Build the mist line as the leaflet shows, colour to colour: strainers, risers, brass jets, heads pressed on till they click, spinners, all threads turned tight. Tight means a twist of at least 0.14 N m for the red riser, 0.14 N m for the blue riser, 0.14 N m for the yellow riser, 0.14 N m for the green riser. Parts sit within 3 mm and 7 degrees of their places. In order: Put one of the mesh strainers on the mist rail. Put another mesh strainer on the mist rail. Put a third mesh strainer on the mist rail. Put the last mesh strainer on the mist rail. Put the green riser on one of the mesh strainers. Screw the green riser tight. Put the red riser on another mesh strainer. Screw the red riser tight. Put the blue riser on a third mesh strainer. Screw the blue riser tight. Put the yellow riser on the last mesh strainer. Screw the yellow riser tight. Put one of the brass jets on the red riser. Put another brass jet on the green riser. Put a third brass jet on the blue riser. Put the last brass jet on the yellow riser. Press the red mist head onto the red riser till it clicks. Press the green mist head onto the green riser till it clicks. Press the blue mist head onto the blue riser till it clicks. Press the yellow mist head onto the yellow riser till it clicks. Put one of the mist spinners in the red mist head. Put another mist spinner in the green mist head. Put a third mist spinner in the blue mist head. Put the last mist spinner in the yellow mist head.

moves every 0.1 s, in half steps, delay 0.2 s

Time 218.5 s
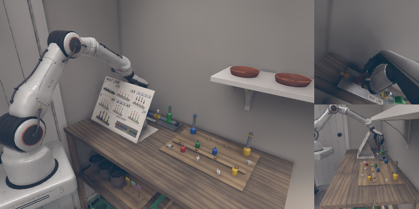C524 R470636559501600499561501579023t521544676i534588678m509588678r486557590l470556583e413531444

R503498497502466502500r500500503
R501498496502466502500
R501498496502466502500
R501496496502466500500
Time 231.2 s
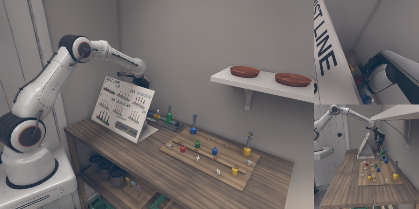C524 R471636559500600500504500600022t521544676i534588677m508588677r486557594l470555585e423535443

R498498498500504500500
R498498498500506500500t500504500i500497500m500496500
R498496498500504500500t500504500i500497500m500496500
R500496498500504500500t500504500i500497500m500496500
R498498498502504500500t500504500i500496500m500496500
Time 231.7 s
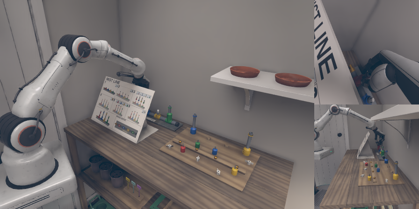C524 R471636559500600500507500600014t521549676i534585678m508584677r486557594l470555585e422535443

R498498498502504500500t500499500i500496500m500496500
R500498498500504500500i500496500m500501500
R498500498500506500500t501504499i499500500m500500499
R499498496500506500500t501510497i499499499m500498498r500501497l501500498
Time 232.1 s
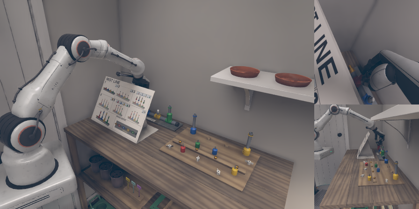C524 R471636559499600500510500600008t521551677i534581678m508579678r486557594l470555585e422534443

R499498496500504500500t501511497m500496499r500500496l501501496
R500498498500506498500t501510498i500496499m500495499r500500496
R500498500500520498500t502510498r500500496l501501496
R498498498500534500500t502512497i499495499m500495498r500500496l501501497
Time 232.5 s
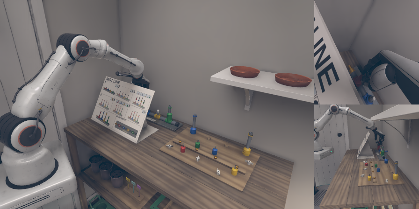C524 R471636559499600500514500599007t521552676i533581678m509579677r486557591l470556582e421533443

R498498498500540500500t502514495i499495498r500500496l501501497
R498500500500538500500t502515495i498494498m500494497r500501496l500501497
R498498500500536498500r500501496l500500497
R498498500498534498500r499501496l500501497
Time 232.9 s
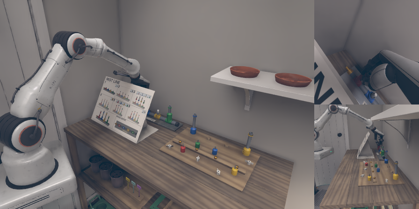C524 R471636559499600500535500594005t521553677i534580678m509578678r486557586l470557578e418531442

R498498500498536498500r499501497l500501497
R498498500498540500500
R500498500500546500500r500502498l500501498
R500498500500552498500
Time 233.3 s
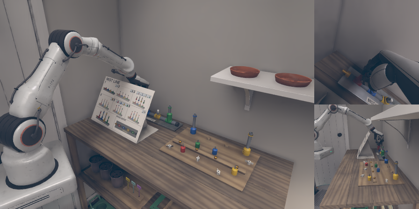C524 R470636559499600500562500579005t520553676i533580678m509578677r486558581l469559573e413530443

R500498500498566498500
R500498502498580498500t503514495r499502499
R500498502498586498500
R502498502498580498500
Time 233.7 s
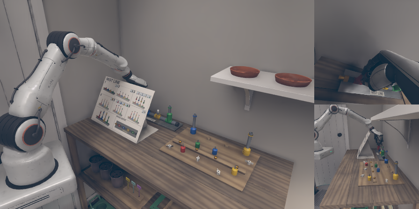C524 R470636559499600501590501544005t520553676i533580678m509578677r486560580l469560572e409535450

R502498500497574497500
R502498500496566499500
R502498500498546500500
Rt505515495i499496498
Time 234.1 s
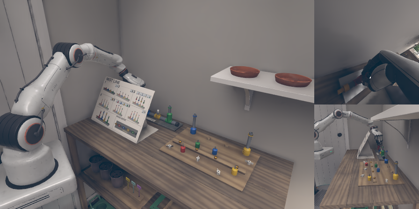C524 R470636559500600500599500487005t519552676i533579678m509578677r485561579l469560572e409551462

R502498498500504500500
hold
Rt505514496
Rt502507499i500498500m500497499
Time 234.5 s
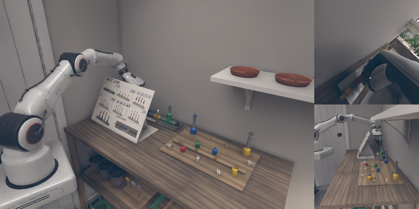C524 R470636559500600500596500473005t520552676i533579677m509578677r485561579l469560572e409556465

R502496498500496500500t499500500i500500501m500501500
R502496498500480500500t500499500i500501500
R502498498500456498500t500499499i500502499m500502500
R500496498502438498500t501499499i500503499m500503500
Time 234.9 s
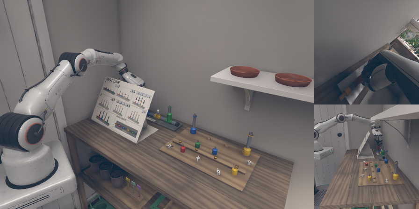C524 R471636560500600500598500479008t519550677i533580678m509578677r485561579l469560572e409553463

R499496496502428500500t501498499i500504500m500504500
R499496494502420500500t501495500i500505501m500509500r500499502l500499502
R499496494502416500500t501495501i500504501r500497509l501497508
R499494496502424500500t501498501i500503501m500504501r500498506l501498505
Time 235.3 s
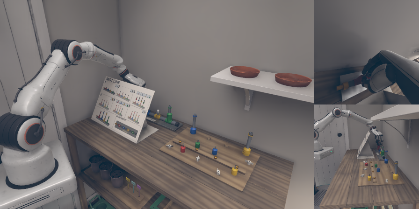C524 R471637560500600499597500524014t520548676i533584677m509583677r485561579l469560572e409540455

R499496496504436501500r501496506l501498507
R501496496503446503500r501497505l501499506
R503496495502454502500
R503494497502460500500r500500503
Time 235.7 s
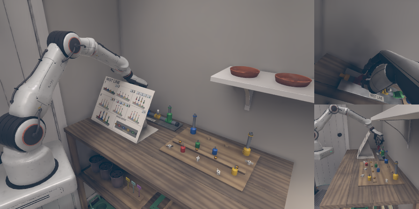C524 R470637559500600499567501574022t521544677i533587678m509588678r486556589l470556582e413531444

R501496496504466501500r499501502l500500501
R501496496503468503500
R501498496502468502500r500501502
R500498498500466502500
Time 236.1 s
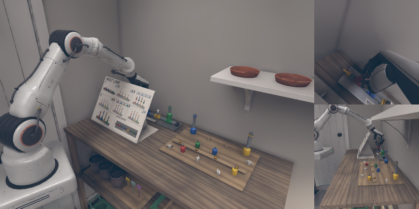C524 R470636559501600500547500588022t521545677i533587678m509588678r486556592l470556584e415530443

R500498498500464502500
R500496498502462502500
R500496498502460502500
R500496498503468503500
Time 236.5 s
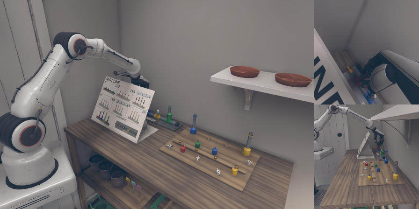C524 R471636559501600499522501597022t521545677i533587678m509588678r486557594l469556584e419532443

R500496498502484502500
hold
hold
hold
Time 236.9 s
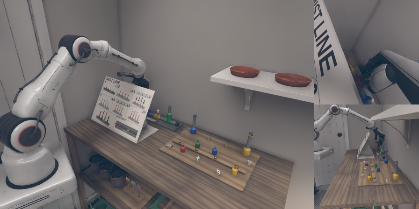C524 R471636559500600500504500600022t521545677i533587678m509588678r486557594l470556584e423535444

R498498498502502500500t500506500i500494500m500495500
R498498498502504500500
R498498498500504500500t500506500i500494500m500494500
R500498498500504500500t500505500i500494500m500494500
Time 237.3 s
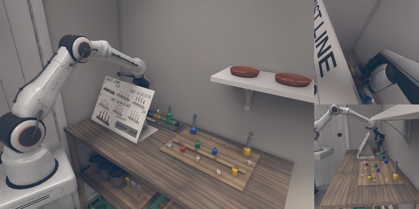C524 R471636559500600500505500600016t521548677i533584679m509586678r486557594l470556584e423535443

R500498498500506500500t500500499i500494500m500494500
Rt500500499i500498499m500494499
R499498496500504500500t500505499i500496499m500498499
R499498496500504500500t501512498i499495498m500497498r500501498l501500498
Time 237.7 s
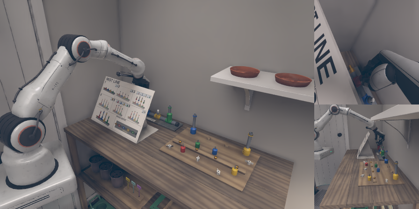C524 R471636559499600500509500600008t521549677i534579679m509579679r486557594l470556584e422534443

R499498496500504500500t502517496i498492497m499495497r500500496l501501496
R498498498500506500500t502513496r500500496
R500498498r500500496l501501496
R500498498500506498500i499493498m500495498r499500496l501501497
